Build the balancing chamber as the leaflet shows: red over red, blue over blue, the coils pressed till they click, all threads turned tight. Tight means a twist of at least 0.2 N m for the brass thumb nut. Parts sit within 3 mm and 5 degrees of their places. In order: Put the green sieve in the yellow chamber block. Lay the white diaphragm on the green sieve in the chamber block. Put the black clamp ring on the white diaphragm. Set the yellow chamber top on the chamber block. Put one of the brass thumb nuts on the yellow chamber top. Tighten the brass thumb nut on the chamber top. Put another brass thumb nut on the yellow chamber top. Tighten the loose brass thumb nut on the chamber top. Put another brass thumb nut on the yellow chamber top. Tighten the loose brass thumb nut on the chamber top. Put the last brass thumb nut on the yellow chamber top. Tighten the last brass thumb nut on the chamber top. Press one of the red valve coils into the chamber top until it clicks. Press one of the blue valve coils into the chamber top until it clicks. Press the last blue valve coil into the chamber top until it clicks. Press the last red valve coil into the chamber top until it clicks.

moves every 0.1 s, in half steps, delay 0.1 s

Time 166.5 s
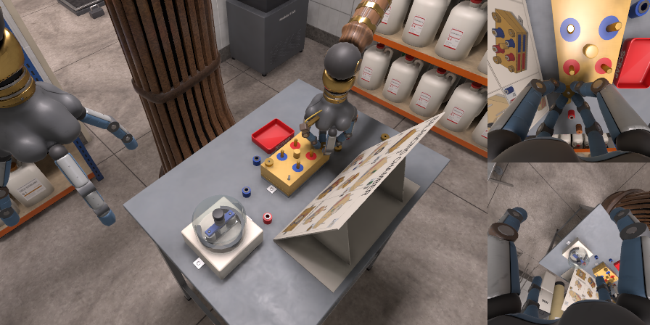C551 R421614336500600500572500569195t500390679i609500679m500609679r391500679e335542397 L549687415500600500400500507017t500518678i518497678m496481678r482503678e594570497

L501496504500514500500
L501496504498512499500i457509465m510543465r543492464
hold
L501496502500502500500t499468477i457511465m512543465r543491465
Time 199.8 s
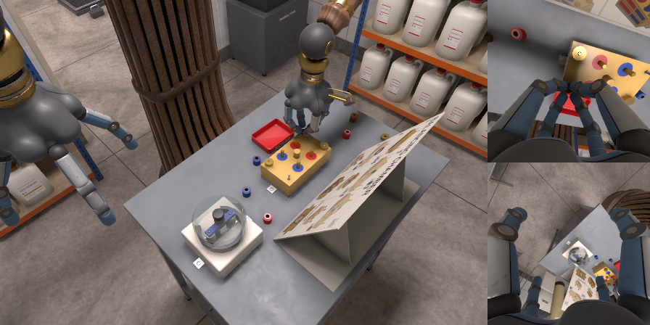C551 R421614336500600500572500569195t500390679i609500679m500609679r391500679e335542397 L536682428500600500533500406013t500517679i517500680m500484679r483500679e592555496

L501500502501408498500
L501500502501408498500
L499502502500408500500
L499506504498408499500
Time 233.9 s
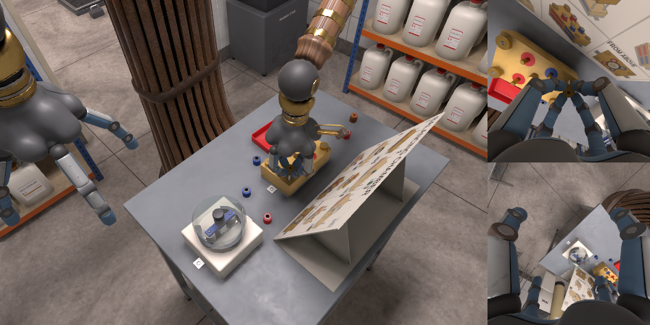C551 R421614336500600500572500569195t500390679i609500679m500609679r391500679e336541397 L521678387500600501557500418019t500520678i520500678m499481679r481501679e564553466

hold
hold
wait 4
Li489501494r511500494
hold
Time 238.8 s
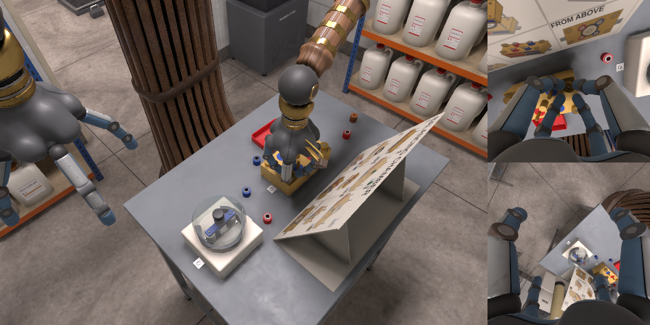C551 R421614336500600500572500569195t500390679i609500679m500609679r391500679e335541397 L521682388500600500472500404027t500523678i523500678m500477679r477500679e571569470

L499498502500422500500t500496501i496500501m500505500r505500500
L501496504500410500500t500496500i495500500m500505500
L499498504500408500500t500495500i494500500m500505500r505500500
L499498504500408500500t500495497i492500496m500507496r507500496e483484487
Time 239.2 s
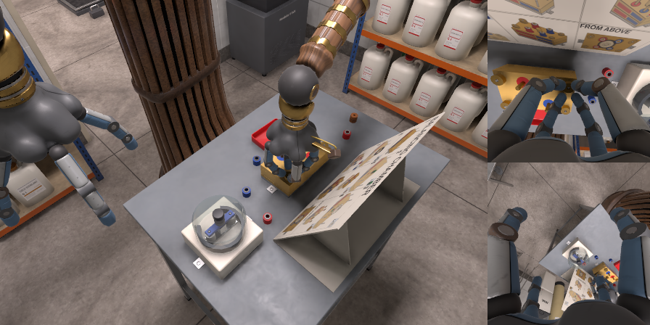C551 R421614336500600500572500569195t500390679i609500679m500609679r391500679e335541397 L521681388500600500519500402019t500520679i521500679m500481679r480500679e571567469

L499498502500408500500t500499500i499500500m500501500r501500500
L499496502500408500500t500497498i495500497m500506497r505500497
L499496504500408500500t500492496i488500494m500513494r512500494
L501498504500408500500t500485492i479500487m500521487r521500488
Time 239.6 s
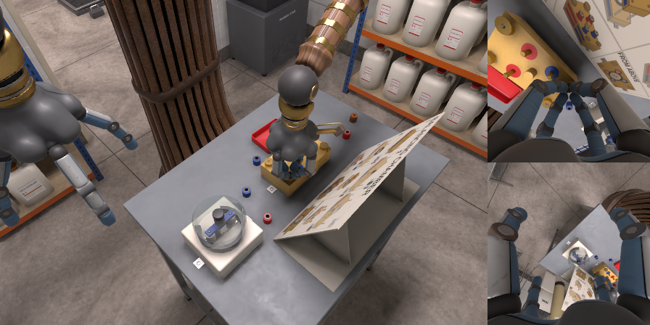C551 R420614336500600500572500569195t500390679i609500679m500609679r391500679e335542397 L521681388500600500579500438012t500516678i516500678m500485678r485500677e568563468

L501498502500408500500t500503502i504500502m500495502r496499503
L499498502500406500500t500503501i502500501m500498501r497499501
L499500504500404500500t500504502i505500503m500494503r495499503
L499504502500404500500r497500502e481490486
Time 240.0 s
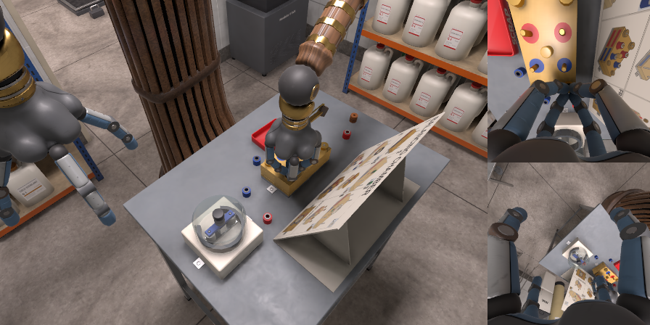C551 R421614336500600500572500569195t500390679i609500679m500609679r391500679e336542397 L521681388500600500600500506008t500514677i513500677m500487677r487500677e567560467

L499510502500408500500
L499508502500438500500
L499504504500476500500
hold
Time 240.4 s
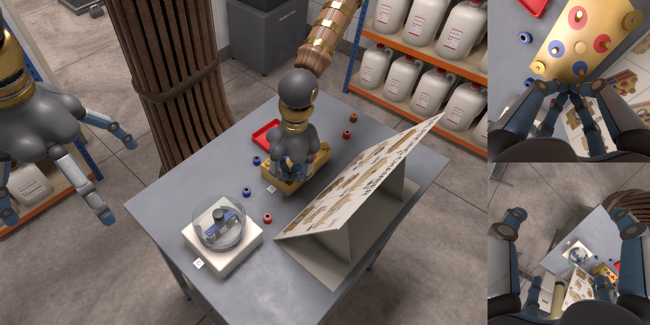C551 R420614336500600500572500569195t500390679i609500679m500609679r391500679e335542397 L521683387500600501577500564013t500516678i515501678m500484679r484500679e564558466

L501500504i501499501
L501500504500504500500
L499504504500534500500i501499501e519546507
L499510504500572500500e540596519
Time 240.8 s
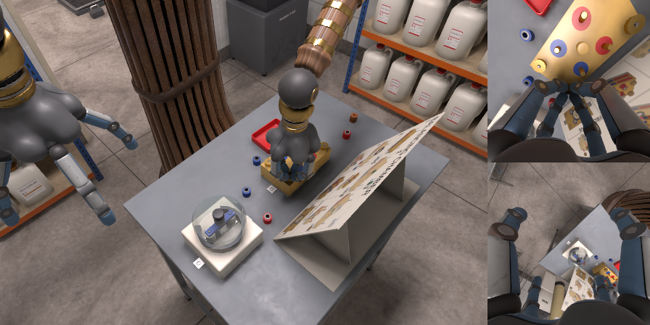C551 R421614336500600500572500569195t500390679i609500679m500609679r391500679e336542397 L521683387500600500576500565013t500516678i515500679m500484679r484499679e564558466

L501510504499590502500i502499501e533588517
L503510505499594502500t500500501e514552508
L501510504500594500500r499499500
L499510504498594499500
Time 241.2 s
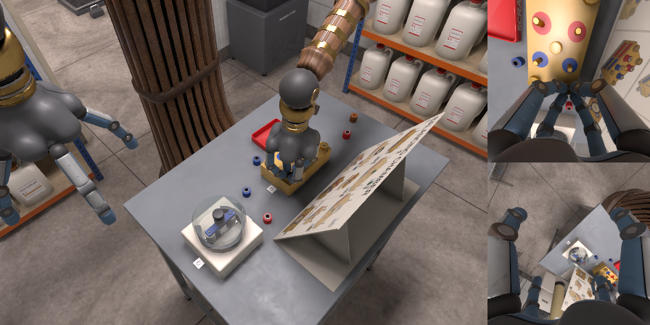C551 R421613336500600500572500569195t500390679i609500679m500609679r391500679e336542397 L521683388499600500598500519013t500516678i515499678m500483679r484501679e571571470

L499510504498596499500i503502502m500501500
L501510504500596500500r499498501
L501510504500594500500i503503502
L499510504500594500500
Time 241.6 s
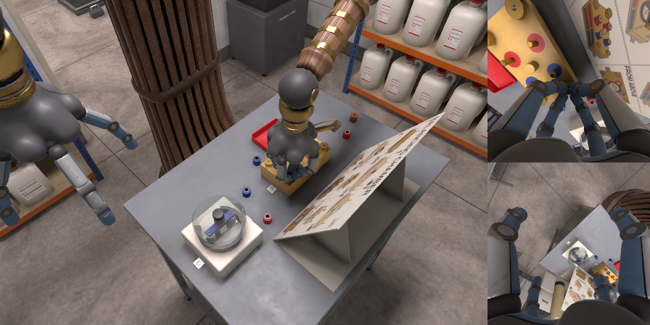C551 R420614336500600500572500569195t500390679i609500679m500609679r391500679e336541396 L521683388500600501581500442013t500516679i515498678m500484679r484501678e571573470

L499510504498594499500t500501500
L499510504498594499500i504504502r499498501
L499510504500596500500
L499510504500596500500
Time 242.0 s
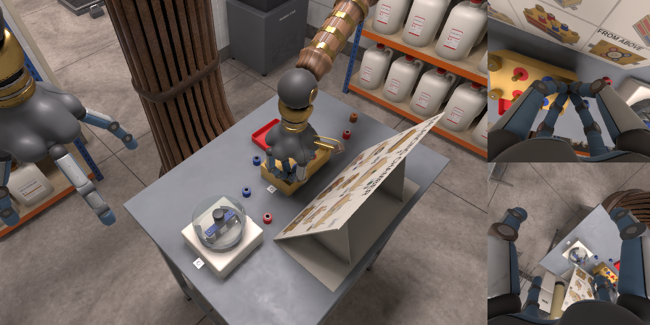C551 R421614336500600500572500569195t500390679i609500679m500609679r391500679e336541396 L521683388501600500524500403013t500516679i516498678m500484679r484500679e572574470

L501510502499594502500
L501510502499594502500i504504502
L499510504500596500500i504505503
L499510504500596500500
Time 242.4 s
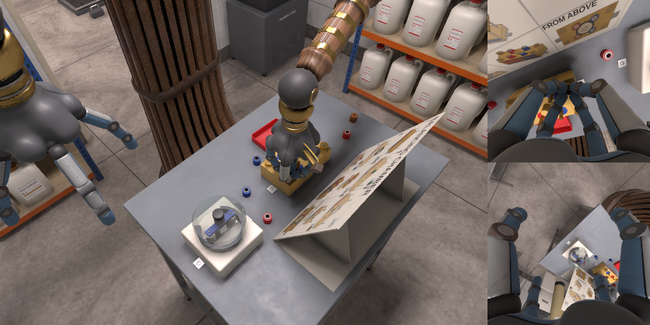C551 R421614336500600500572500569195t500390679i609500679m500609679r391500679e336541396 L521683387500600500454500411013t500516679i516500678m500483679r484500679e572575471

L501510504500594500500
L501508504500594500500i499501500m500501499
L501508504500594500500i498499499
L501508502500594500500r498498502
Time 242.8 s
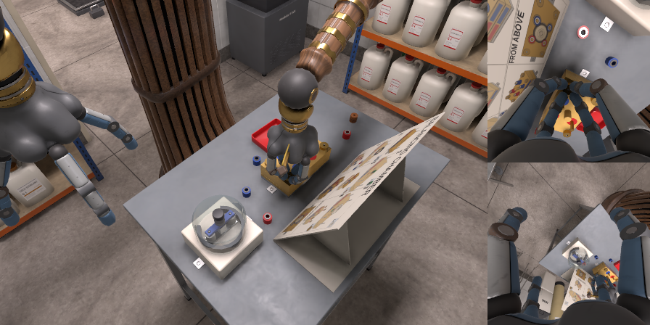C551 R420614336500600500572500569195t500390679i609500679m500609679r391500679e336541396 L521684388500600500407500463013t500516679i520503681m500483679r484500678e572576471

L499508502500596500500i497498499
L499508504500596500500i497498499m500502500
L501510504498594501500i496498498
L501510502498594501500
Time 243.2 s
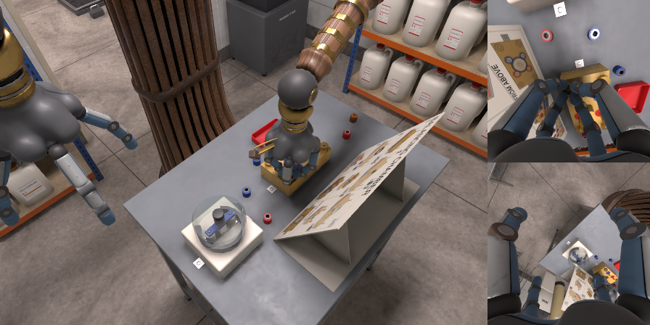C551 R420614336500600500572500569195t500390679i609500679m500609679r391500679e336541396 L521684388500600500406500533014t500516679i519502681m500483679r484500679e572576471

L499510502500596500500t500500501i495498497r497497501
L499510504500596500500
L499510504500594500500i496498497
L499508504500594500500i496498498
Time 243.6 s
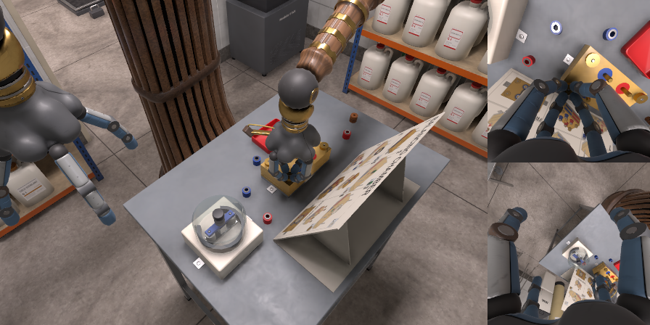C551 R421614336500600500572500569195t500390679i609500679m500609679r391500679e336541396 L521684388500600500450500587013t500516679i517501679m500484679r484501679e573577471

L499506504500594500500m501502499
L501504504500594500500
L501502504500580500500t500500499
L499502504500544500500i498500499r499498501
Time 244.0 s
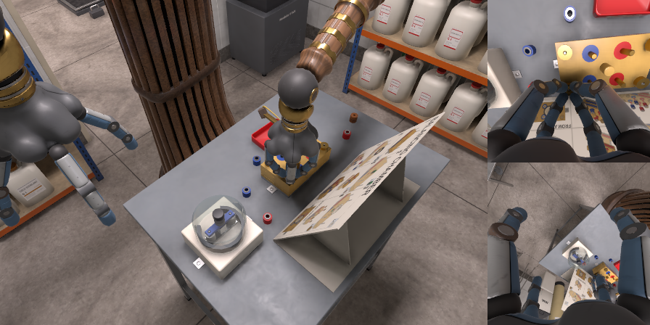C551 R421614336500600500572500569195t500390679i609500679m500609679r391500679e336541396 L521684388500600500519500598013t500516680i515499678m499484679r483499679e573577471

L499502504500514500500m502501499r500499501
hold
Li500501500r501500500
L501498504500486500500m502501500
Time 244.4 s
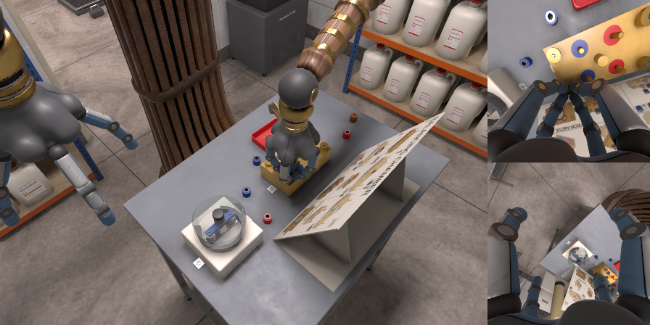C551 R421614336500600500572500569195t500390679i609500679m500609679r391500679e335541397 L521683388500600500537500593013t500517679i515499678m500484678r482498680e573577471

L501492504500450500500
L499488502500420500500i501500501m500500501r501501499
L499490502500410500500m499499500
L501494504500408500500i501500501r501501499
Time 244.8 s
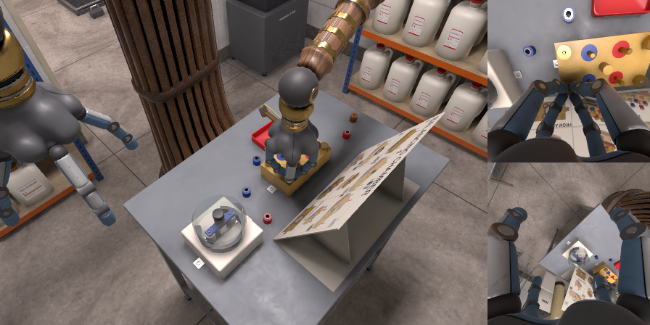C551 R421614336500600500572500569195t500390679i609500679m500609679r391500679e335541397 L521682387500600500503500600012t500517679i515500678m501485679r483499680e573576471

L501498504500408500500i501500500m499499500
L499498502500408500500r500501500
L499498502500408500500
L499498504498408499500
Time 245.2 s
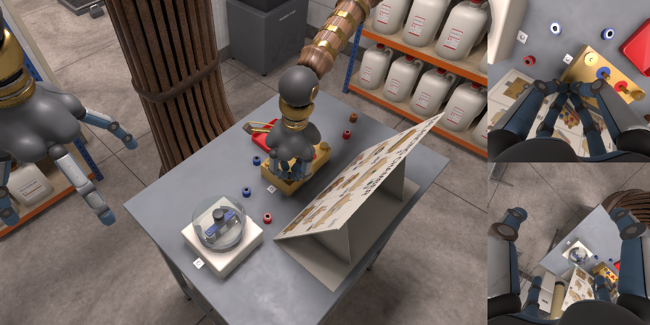C551 R421614336500600500572500569195t500390679i609500679m500609679r391500679e335541397 L521682388500600500437500577013t500517679i516500679m500484679r484500679e573575471

L499498504498408499500
L501498502500408500500
L499498502500408500500
L499498502498408499500
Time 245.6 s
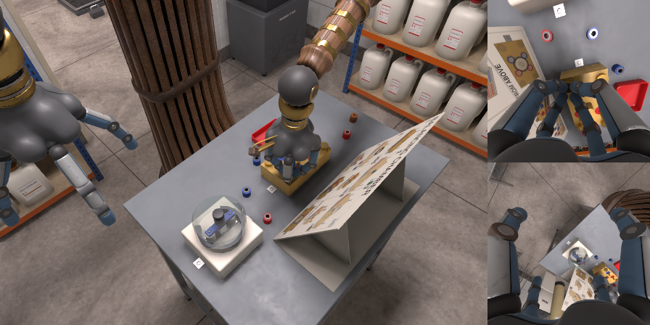C551 R421614336500600500572500569195t500390679i609500679m500609679r391500679e335541397 L521682388500600500401500517013t500517679i516500679m500484679r484500679e573575471

L499498504498408499500
L499498504500408500500
L499498504500408500500
L499498502500408500500
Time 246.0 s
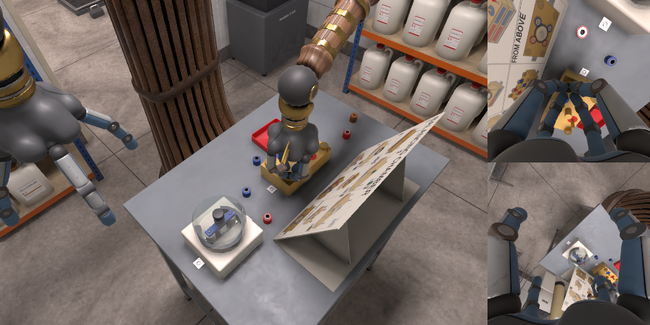C551 R421614336500600500572500569195t500390679i609500679m500609679r391500679e335541397 L521682388500600500415500448013t500517679i516500679m500484679r484500679e572574471

L499500502500410500500
L501500504498408499500
L501498504498408499500
L501496504500408500500
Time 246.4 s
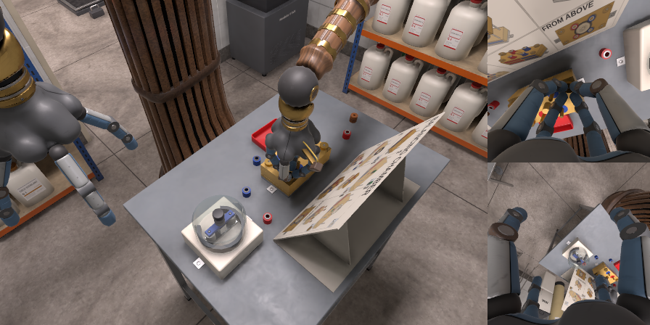C551 R421614336500600500572500569195t500390679i609500679m500609679r391500679e335541397 L521682388500600500469500405013t500517679i516500679m500484679r484500679e572573471

L499498502500408500500
L499498502500408500500
L499498502500408500500
L499498502500408500500
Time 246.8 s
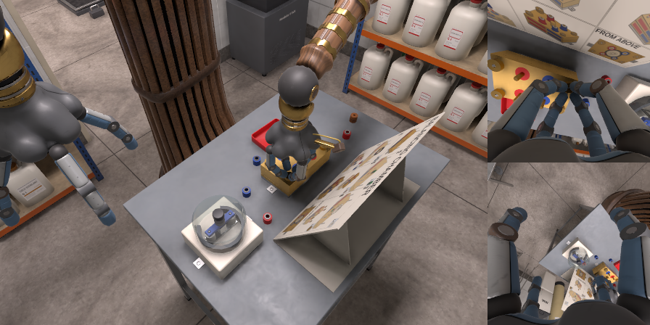C551 R421614336500600500572500569195t500390679i609500679m500609679r391500679e335541397 L521682388500600500531500405013t500517679i516500679m500484679r484500679e572572470

L499498504500408500500
L501498504500408500500
L501500504500408500500e491492493
L499504504500408500500
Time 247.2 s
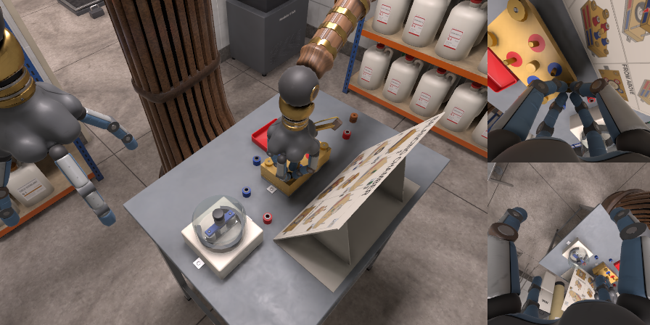C551 R421614336500600500572500569195t500390679i609500679m500609679r391500679e335541397 L521682388500600500590500457013t500517679i516500679m500484679r484500679e571570470

L499506502500408500500
L499508502500424500500
L499504502500460500500
hold
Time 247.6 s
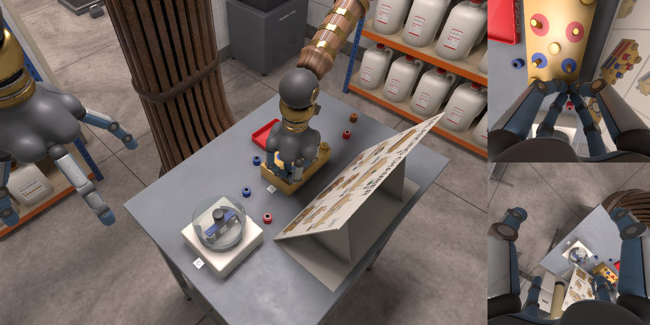C551 R421614336500600500572500569195t500390679i609500679m500609679r391500679e335541397 L521683388500600500599500516013t500517679i516500679m500484679r484500679e570568469

hold
Re504504495 L499506504500540500500e505538504
L499510504500580500500
L501512504500594500500
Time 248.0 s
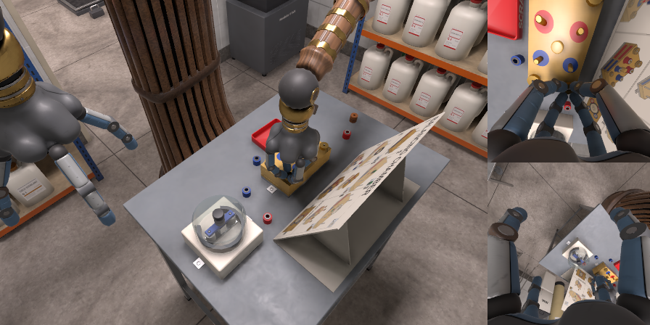C551 R420614336500600500572500569195t500390679i609500679m500609679r391500679e336542397 L521683387500600500597500522013t500517679i516500679m500484679r484500679e571571470

L501512504500596500500i500501501
L501512504500596500500
L501512504500594500500r499499501
L501512504500594500500
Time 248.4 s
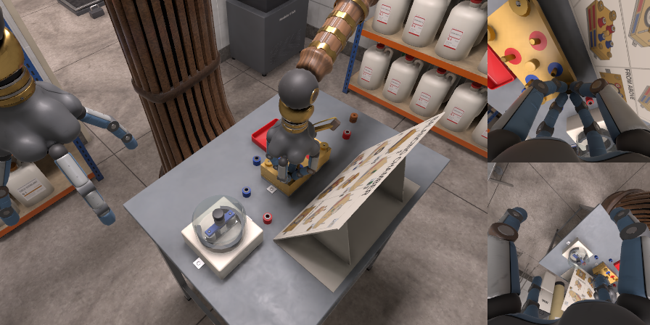C551 R420614336500600500572500569195t500390679i609500679m500609679r391500679e336542397 L521683387500600501584500446013t500517679i516499678m500484679r484501678e571574470

L501512504498594499500i500502501
L501512504498594499500r499499501
L501512504500596500500
L499512504500596500500m501500501
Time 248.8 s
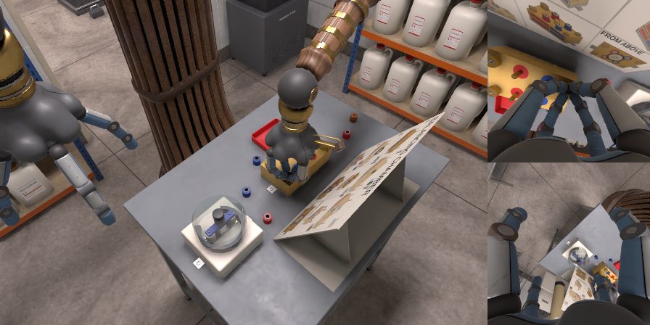C551 R421614336500600500572500569195t500390679i609500679m500609679r391500679e336542396 L521683388500600500529500404013t500516679i516499679m500483679r484500679e572574470

L499512504500594500500r499500501
L501512504500594500500i501503501
L501512504500594500500
L499512504500596500500i501503501m501500500
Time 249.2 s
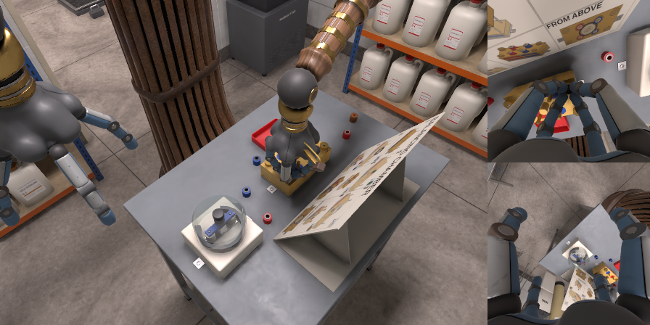C551 R421614336500600500572500569195t500390679i609500679m500609679r391500679e336542396 L521683388501600500459500409013t500516679i516499679m500484679r484500679e572575471

L499512502500596500500
L499512504499594502500
L499512504499594502500
L499512504500596500500
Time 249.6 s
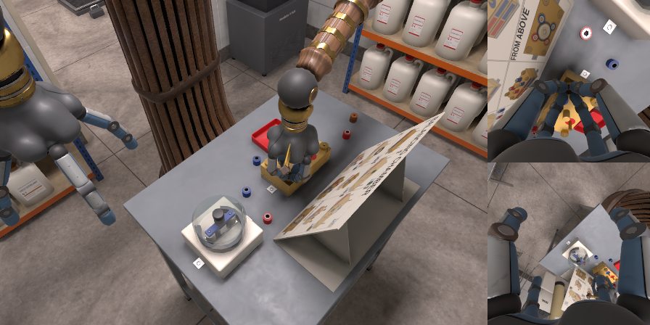C551 R421614336500600500572500569195t500390679i609500679m500609679r391500679e336542397 L521683388500600500409500458013t500516679i516500679m500484679r484500679e573576471

L499512504500596500500i502503501
L499512504500594500500m501499500
L499512504500594500500t500500501
L499512504502594501500
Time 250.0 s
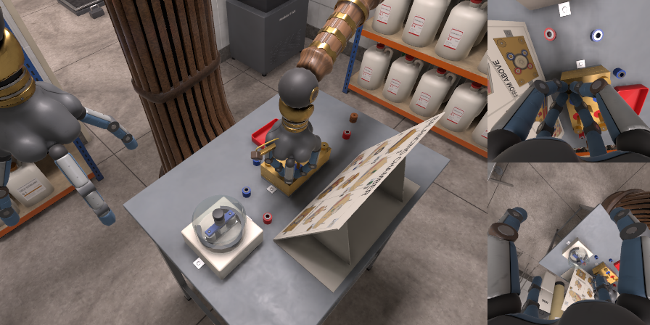C551 R420614336500600500572500569195t500390679i609500679m500609679r391500679e336542397 L521683387500600499404500528013t500516679i516500679m500484679r484500679e573577471

L499512504502594501500
L499512504500596500500
L498512506500596500500r499499501
L498512506500594500500m499500500
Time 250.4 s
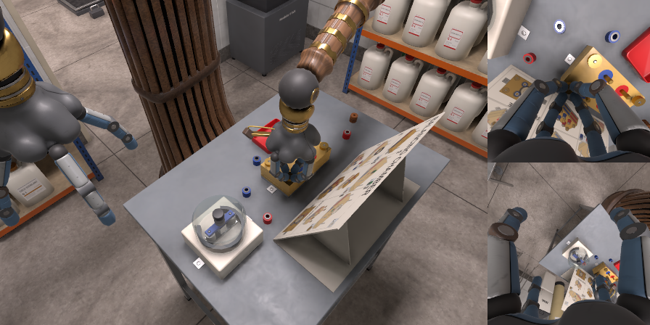C551 R420614336500600500572500569195t500390679i609500679m500609679r391500679e336542397 L521683387500600500446500584013t500516679i516500679m501483679r484501679e573577471

L498510506500594500500i502502501
L498506506500594500500r498498501
L499504504500588500500t500500499i503502501
L499504504500556500500
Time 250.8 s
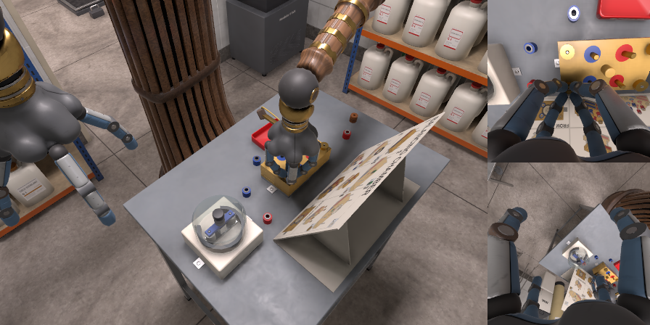C551 R421614336500600500572500569195t500390679i609500679m500609679r391500679e336542397 L521683387500600500505500600013t500516679i516500679m500483679r484500679e573578471

hold
L500502506500504500500
hold
L499502504500496500500i500499500
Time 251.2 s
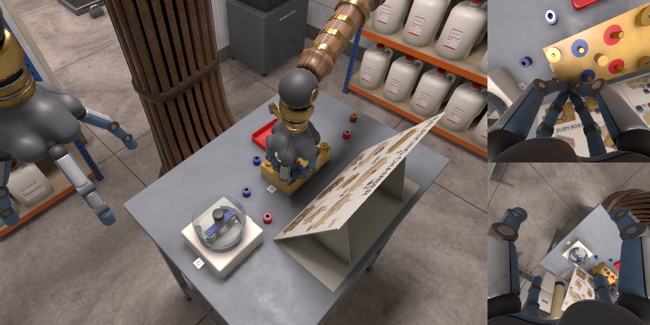C551 R421614336500600500572500569195t500390679i609500679m500609679r391500679e336542397 L521683388500600500537500593013t500516678i518502679m500483679r484499679e573578472

L499496504500462500500i498498500
L499490504500426500500r499500500
L501488502500410500500r500501500
L501492502500408500500i499500499r501501499
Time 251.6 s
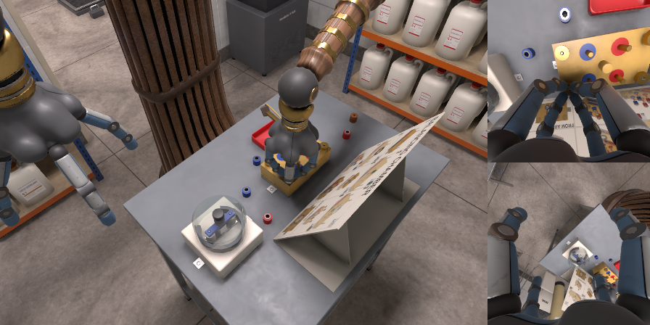C551 R421614336500600500572500569195t500390679i609500679m500609679r391500679e336542397 L521683388500600500509500600013t500516678i517500680m500483679r482499679e573577472

L499498504500408500500
L499498504500408500500
L499498502500408500500
L499498502500408500500
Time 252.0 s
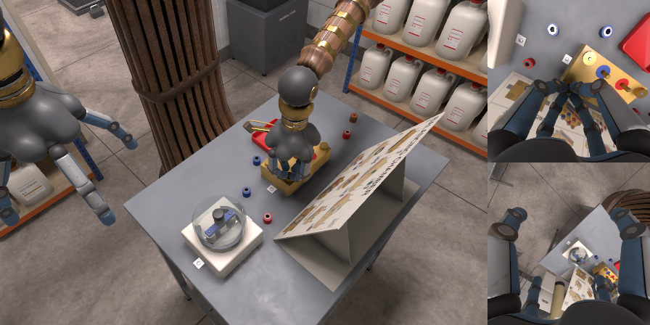C551 R421614336500600500572500569195t500390679i609500679m500609679r391500679e336542397 L521682388500600500448500586013t500516678i516500679m500483679r483499679e573576471

L501498504498408499500
L501498504498408499500
L499498502499408502500
L499498502499408502500
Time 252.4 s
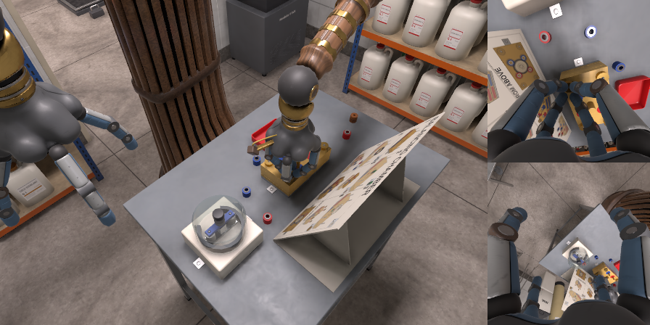C551 R421614336500600500572500569195t500390679i609500679m500609679r391500679e336542397 L521682388500600500402500522013t500516678i516500679m500483679r484500679e573575471

L499500502500408500500
L499498504500408500500
L499498504500408500500
L499498504500408500500
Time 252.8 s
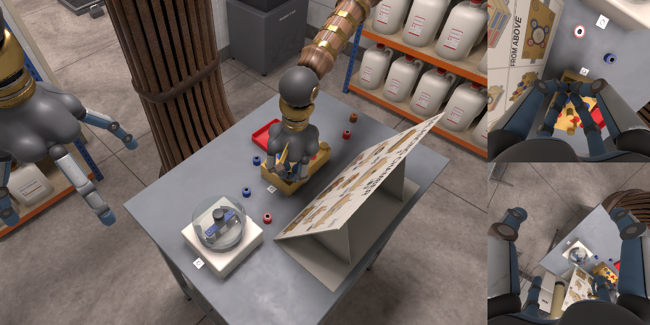C551 R421614336500600500572500569195t500390679i609500679m500609679r391500679e336542397 L521682388500600500412500453013t500516678i516500679m500483679r484500679e573575471

L499498504500408500500
L499498502501408498500
L499500502501408498500
L499500504498410499500
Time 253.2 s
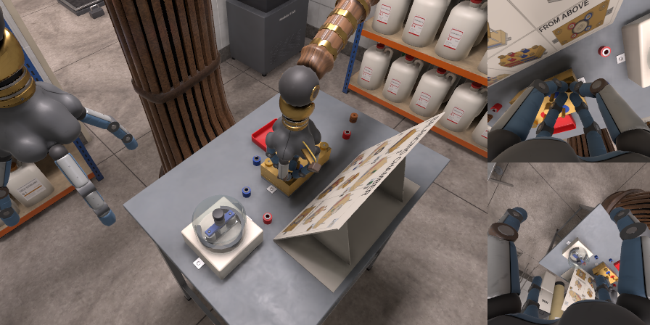C551 R421614336500600500572500569195t500390679i609500679m500609679r391500679e336542397 L521682388500600500465500406013t500516678i516500679m500483679r484500679e572574471

L501498504498410499500
L501496502500408500500
L499498502500408500500
L499498502500408500500
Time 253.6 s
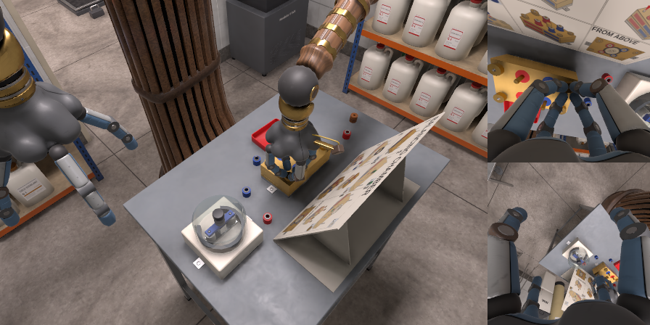C551 R421614336500600500572500569195t500390679i609500679m500609679r391500679e335542397 L521682388500600500525500403013t500516678i516500679m500483679r484500679e572572470

L499498504500408500500
L499498504500408500500
L499498504500408500500
L501502502500408500500
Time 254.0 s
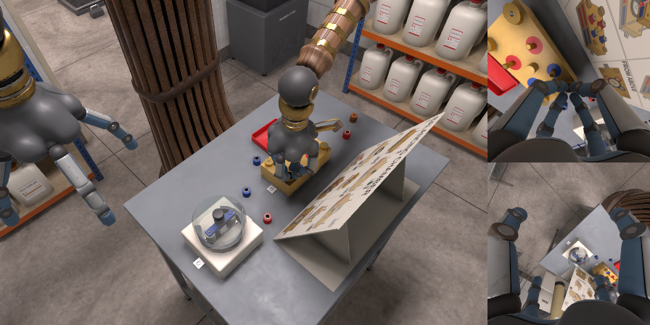C551 R421614336500600500572500569195t500390679i609500679m500609679r391500679e336542397 L521682388500600500587500451013t500516678i516500679m500483679r484500679e571571470

L501508502500408500500
L499510502500414500500
L499504504500448500500
L499500504500484500500
